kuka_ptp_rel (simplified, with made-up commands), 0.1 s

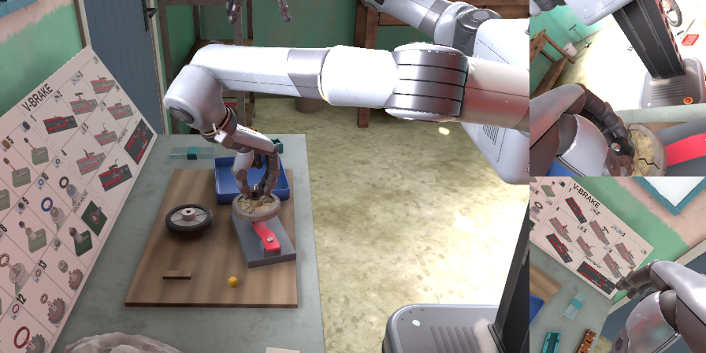R joints 84 71 -39 90 -103 96 -145, 576 -193 331, 0 0 -100, 100 0 0, 96, tips 17 -13 122, 29 106 123, 6 107 125, -18 107 121. L joints 100 50 -95 69 146 -95 -109, 570 151 101, 0 1 -100, 81 59 0, 20, tips 17 -27 123, 25 -63 125, 6 -63 125, -13 -40 64. Torso joints 470. Camera 522 952 581, 4 -87 -49, -100 -3 -1

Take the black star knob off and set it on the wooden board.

R: PTP_REL {A1 -0.03, A2 0.06, A3 0.04, A4 -0.02, A5 0.05, A6 -0.01, A7 -0.06}
L: PTP_REL {A1 -0.63, A2 4.50, A3 0.83, A4 5.68, A5 -1.07, A6 7.64, A7 10.20}
L: GRIP(4.8)
